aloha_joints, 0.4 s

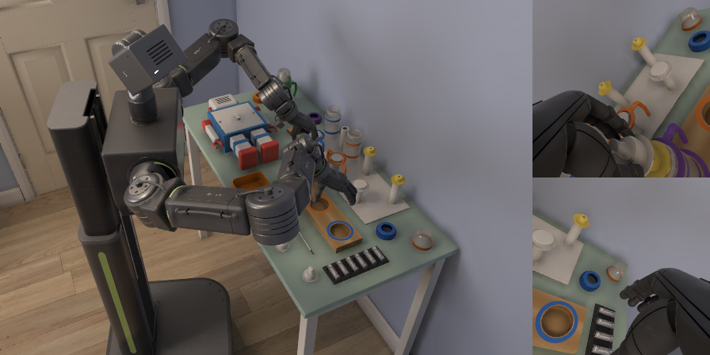R joints 112 35 -112 116 64 -69 88, 519 -86 202, 0 0 -100, 100 0 0, 80, tips 13 -7 104, 18 86 105, 3 86 106, -11 86 102, -23 85 87. L joints 107 56 -110 128 56 -71 81, 484 184 177, 0 0 -100, -100 -4 0, 24, tips 13 -18 105, 20 -55 106, 5 -56 105, -8 -36 47, -18 -35 43. Torso joints 650. Base. Camera 241 -1026 1147, 8 74 -67, 99 -10 0
[1.867, 0.985, -1.927, 2.234, 0.984, -1.235, 1.422, 0.30, 0.013, -0.018, 0.105, 0.020, -0.055, 0.106, 0.005, -0.056, 0.105, -0.008, -0.036, 0.047, -0.018, -0.035, 0.043, 1.963, 0.615, -1.959, 2.024, 1.119, -1.202, 1.542, 1.00, 0.013, -0.007, 0.104, 0.018, 0.086, 0.105, 0.003, 0.086, 0.106, -0.011, 0.086, 0.102, -0.023, 0.085, 0.087, 0.650, 0.000, 0.000, 0.000]

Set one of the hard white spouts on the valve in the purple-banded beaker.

[1.857, 0.972, -1.925, 2.235, 0.974, -1.236, 1.441, 0.12, 0.014, -0.032, 0.102, 0.019, -0.046, 0.104, 0.005, -0.051, 0.103, -0.008, -0.036, 0.047, -0.018, -0.035, 0.043, 1.963, 0.616, -1.959, 2.024, 1.119, -1.201, 1.542, 0.99, 0.013, -0.007, 0.104, 0.018, 0.086, 0.105, 0.003, 0.086, 0.106, -0.011, 0.086, 0.102, -0.023, 0.086, 0.087, 0.650, 0.000, 0.000, -0.001]
